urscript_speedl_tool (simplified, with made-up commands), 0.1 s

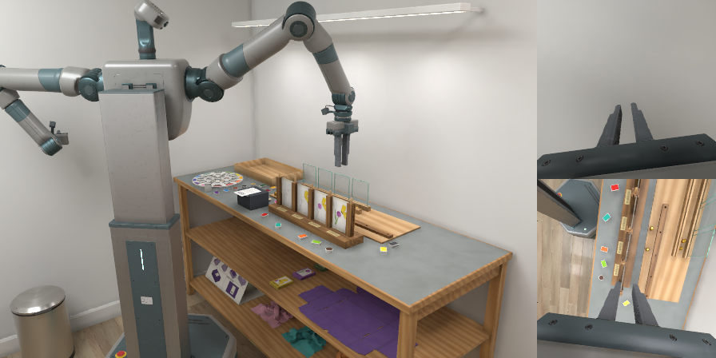R 275 462 1688, -1 100 -1, 80 1 60, 26. L -1056 414 2168, -36 -4 93, 93 1 36, 22. Base. Camera 774, -1 30 96, 100 2 0

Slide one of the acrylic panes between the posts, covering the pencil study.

right: speedl(in_tool([0.182, 0.142, 0.065, 0.00, 0.00, 0.00]), a=5)
right: rq_move(204)
left: speedl(in_tool([-0.001, 0.002, 0.002, 0.00, 0.00, 0.00]), a=5)
left: rq_move(212)
set_base([0.000, 0.000, 0.00])
